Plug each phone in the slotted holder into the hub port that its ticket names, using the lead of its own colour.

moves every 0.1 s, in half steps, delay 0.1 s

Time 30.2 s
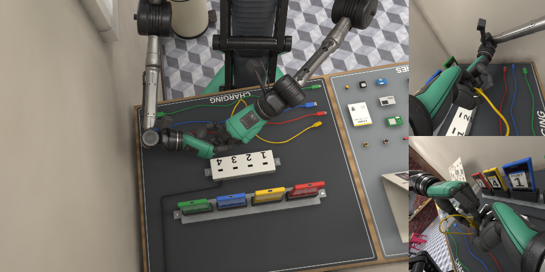C569 R495727334573532560561511421005t517533606i519560607m507545564r490543556l478542551e449683402 L494720332465592515573517566013t515473625i515434626m506456574r490460566l478461559e583691404

R500498502
Lt500495500i500504500
L500500500t500493500i500506500
Lt500493500i500507500
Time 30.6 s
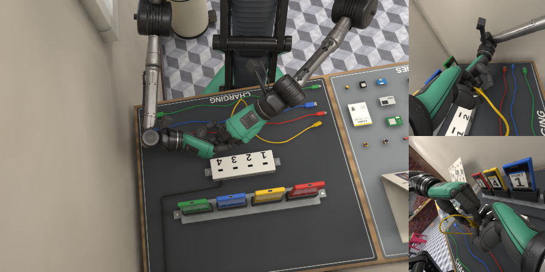C569 R495726334573532560561511421005t517533606i519560607m507545564r490543556l478542551e449683402 L495720332465592515573517566010t515471625i515436626m506456574r490460566l478461559e583691404

R500500500 Lt500494500i501507500
Lt500494500i501507500
Lt500494500i501507500
Lt500497499i500503499
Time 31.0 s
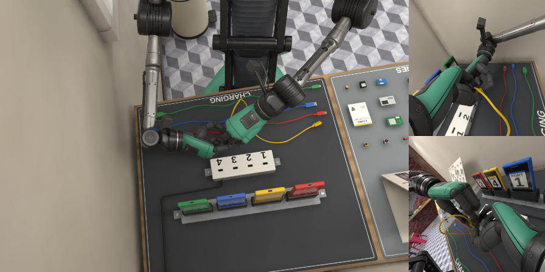C569 R495726334573532560561511421005t517533606i519560607m507545564r490543556l478542551e449683402 L495720332465592515573517566000t515464625i516443626m506456574r490460566l478461559e583691404

Lt500493497i501508497m500500499r500500499
Lt501488495i502513495m500500497r500500497l501500497
Lt502484494i503516493
Lt502485495m500500497r500500497
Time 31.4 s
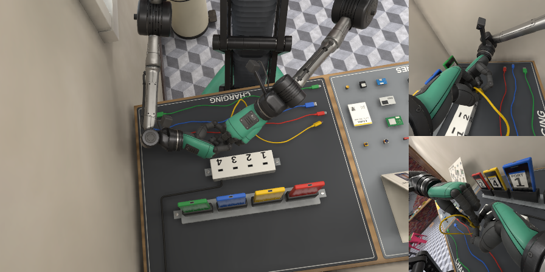C569 R495726334573532560561511421005t517533607i519560607m507545564r490543556l478542551e449683402 L495720332465592515573517566000t515463624i516444626m506456573r490460565l479461559e583691404

Li503516494m500500497r500500497l501499497
Lm500500497
Lm500500497r500500497
Lm500500497r500500497l500500498
